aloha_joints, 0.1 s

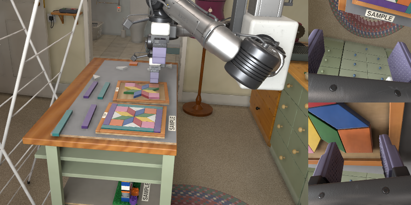R joints 81 35 -86 118 84 -82 81, 431 -74 914, 0 18 -98, 2 -98 -18, 54. L joints 115 68 -87 111 110 -111 47, 420 368 1156, 0 0 -100, 0 -100 0, 94. Torso joints 268. Base. Camera 430 1311 1419, 0 -91 -41, -100 -2 5
[2.014, 1.179, -1.511, 1.934, 1.913, -1.941, 0.826, 1.00, 1.411, 0.614, -1.509, 2.066, 1.467, -1.426, 1.421, 0.58, 0.268, 0.000, 0.000, 0.000]

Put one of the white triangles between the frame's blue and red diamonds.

[2.011, 1.179, -1.512, 1.937, 1.912, -1.938, 0.827, 1.00, 1.437, 0.699, -1.524, 2.094, 1.486, -1.445, 1.384, 0.58, 0.269, 0.000, 0.000, 0.000]
